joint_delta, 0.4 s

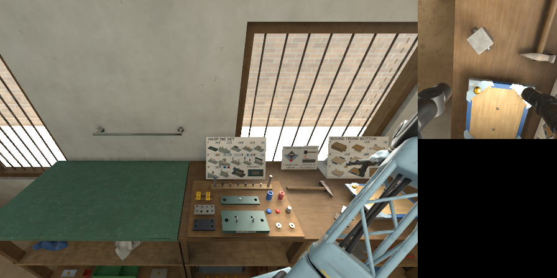R joints 69 38 7 78 -6 65 -54, 376 -703 272, -2 -1 -100, 99 -13 -2, 100, tips 0 -63 176, 30 124 157, 0 60 178, -30 125 157. Torso joints 480. Base. Head -12 33. Camera 27 185 871, 82 -18 -55, -21 -98 0

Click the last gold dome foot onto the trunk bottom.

R501503503504501497492501t500500500i500501499m500500500r500500500 B500500500
